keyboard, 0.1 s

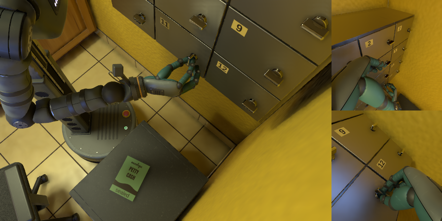R 74 614 383, 64 0 77, 77 -7 -64, 10, tips 15 39 125, 21 57 125, 4 70 125, -12 71 122, -27 73 109. L -140 132 414, 17 77 -61, -96 0 -27, 96, tips 15 12 123, 21 -106 124, 4 -107 125, -13 -107 122, -28 -104 102. Camera 1139, 2 93 36, 100 -2 0

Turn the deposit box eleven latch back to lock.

R> r1 s2 k6 l7 x10
